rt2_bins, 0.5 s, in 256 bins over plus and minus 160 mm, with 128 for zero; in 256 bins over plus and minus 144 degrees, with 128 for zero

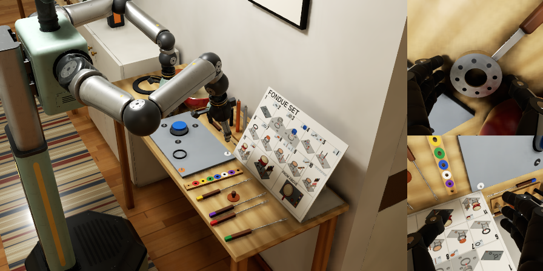R 484 -425 201, 25 24 -94, 13 95 27, 79, tips 0 -49 145, 23 47 147, 0 47 147, -23 47 146. L 504 48 23, -3 -3 -100, 74 67 -4, 90, tips 0 54 145, 23 -53 147, 0 -53 147, -23 -53 146. Base. Camera -223 -1559 1135, 40 71 -59, 87 -49 -1

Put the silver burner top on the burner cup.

0 128 128 128 128 128 128 96 128 128 128 128 128 128 128 128 128 128 128 128 128 128 127 128 128 128 76 128 126 128 128 129 128 128 129 128 128 129 128 128 128 128
